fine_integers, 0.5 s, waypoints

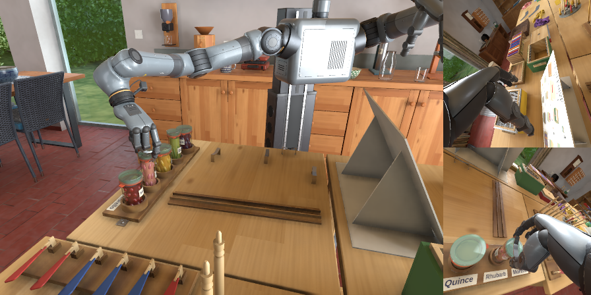R 409 -703 131, 0 0 -100, 86 50 0, 28, tips 10 16 123, 26 75 124, 6 45 63, -14 43 56. L 589 -44 384, 0 0 -100, -100 0 0, 96, tips 17 13 122, 29 -106 123, 6 -107 125, -18 -107 121. Base. Camera 1136 -673 458, -88 22 -41, 25 97 0
40903,-70298,13050,15665,27224,12,2791,951,1568,12264,2611,7514,12443,560,4505,6322,-1357,4287,5596,58889,-4446,38420,-22217,22211,-1,9600,1685,1264,12196,2906,-10599,12349,560,-10691,12459,-1799,-10702,12099,0,0,0

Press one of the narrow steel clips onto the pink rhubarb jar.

40773,-70273,13822,15695,27282,-21,3945,1240,586,12264,2734,8558,12450,560,4405,6722,-1357,4187,5996,58857,-4442,38419,-22211,22210,-11,9600,1684,1264,12196,2906,-10599,12349,560,-10691,12459,-1799,-10702,12099,-17,-3,1
